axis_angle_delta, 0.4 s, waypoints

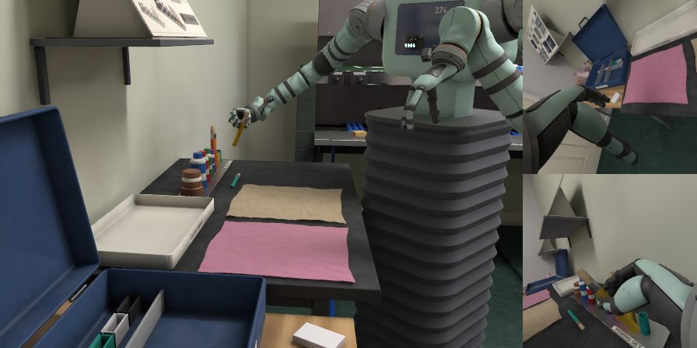R 248 -550 139, 48 78 -39, 87 -38 32, 9, tips 13 28 104, 18 50 106, 4 49 105. L 382 202 259, 0 0 -100, -100 0 0, 81, tips 13 10 103, 18 -89 104, 3 -90 105. Base. Camera 1230 736 413, -62 -74 -26, -77 64 0

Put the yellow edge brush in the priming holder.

right position: 5.4 -2.5 0.7; rotation: 0.79 -0.02 -0.61 28.4; gripper: 0.0; thumb: 0.1 1.3 -0.5; index: -0.1 -0.7 -0.2; middle: 0.0 -0.6 -0.2
left position: 0.0 0.0 0.0; rotation: -0.99 -0.16 0.01 0.1
base: 0.0 0.0 0.0
